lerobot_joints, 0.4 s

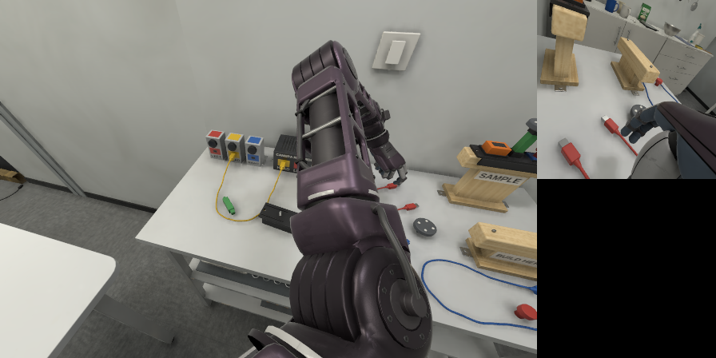R joints 122 48 113 76 1 54 -49, 80 -652 89, -10 -26 -96, -93 36 0, 55, tips 12 6 104, 20 73 105, 5 73 105, -8 34 56, -18 32 50. Torso joints 579. Base. Head -54 45. Camera 98 -70 523, 42 -57 -71, -81 -59 0
{"j1.pos": 121.8, "j2.pos": 48.1, "j3.pos": 113.2, "j4.pos": 76.4, "j5.pos": 0.9, "j6.pos": 53.6, "j7.pos": -48.8, "grip.pos": 68, "thumb_x.pos": 12.3, "thumb_y.pos": 5.9, "thumb_z.pos": 104.2, "index_x.pos": 20.0, "index_y.pos": 72.9, "index_z.pos": 105.5, "middle_x.pos": 5.4, "middle_y.pos": 73.3, "middle_z.pos": 105.3, "ring_x.pos": -8.4, "ring_y.pos": 33.6, "ring_z.pos": 55.6, "little_x.pos": -17.9, "little_y.pos": 32.4, "little_z.pos": 50.3, "t1.pos": 578.6, "forward.pos": 0.0, "left.pos": 0.0, "turn_left.pos": 0.0, "pan.pos": -54.0, "tilt.pos": 44.7}

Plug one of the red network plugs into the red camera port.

{"j1.pos": 116.3, "j2.pos": 55.7, "j3.pos": 116.9, "j4.pos": 63.4, "j5.pos": 2.5, "j6.pos": 61.9, "j7.pos": -44.4, "grip.pos": 68, "thumb_x.pos": 12.4, "thumb_y.pos": 5.7, "thumb_z.pos": 104.2, "index_x.pos": 20.0, "index_y.pos": 73.1, "index_z.pos": 105.5, "middle_x.pos": 5.3, "middle_y.pos": 73.5, "middle_z.pos": 105.3, "ring_x.pos": -8.4, "ring_y.pos": 33.7, "ring_z.pos": 55.7, "little_x.pos": -17.8, "little_y.pos": 32.4, "little_z.pos": 50.4, "t1.pos": 578.7, "forward.pos": 0.1, "left.pos": 0.1, "turn_left.pos": 0.0, "pan.pos": -53.9, "tilt.pos": 44.7}
